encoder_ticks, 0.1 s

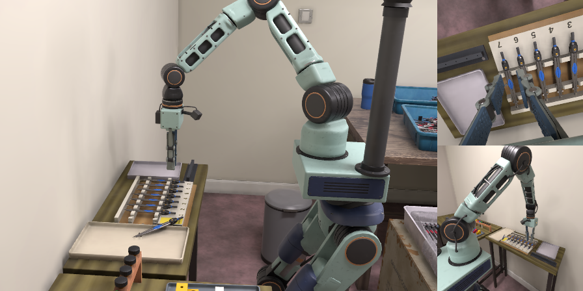R joints 48 40 43 109 -38 46 17, 482 -116 897, 1 0 -100, 2 100 0, 26. Torso joints 366. Base. Camera 300 1355 1471, 2 -94 -33, -100 -3 4
2594,2500,2541,3294,1617,2567,2245,26,366,0,0,2048

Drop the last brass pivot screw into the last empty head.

2596,2438,2585,3306,1672,2610,2247,26,365,0,0,2048
